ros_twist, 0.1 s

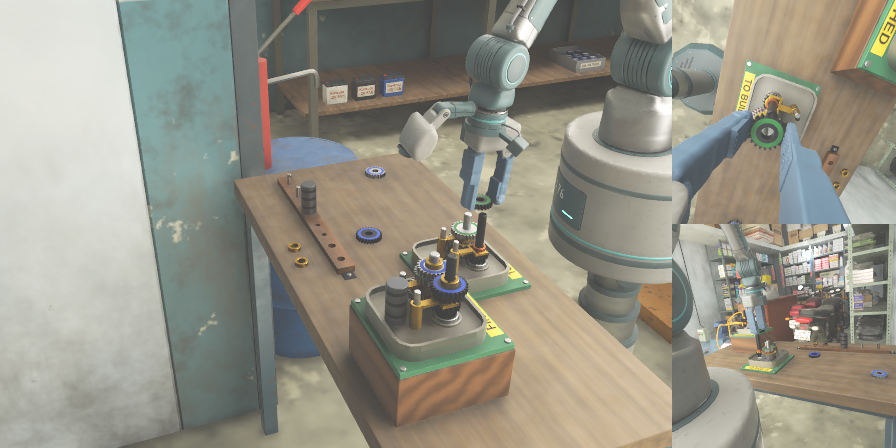R 466 240 962, 8 2 -100, 96 26 9, 40. Base. Camera 846 1301 1567, -11 -85 -51, -99 13 0

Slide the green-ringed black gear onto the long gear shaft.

twist: {linear: {x: -0.011, y: 0.033, z: -0.017}, angular: {x: -0.02, y: -0.04, z: 0.00}}
gripper: {position: 0.032}
cmd_vel: {linear: {x: 0.000, y: 0.000}, angular: {z: 0.00}}
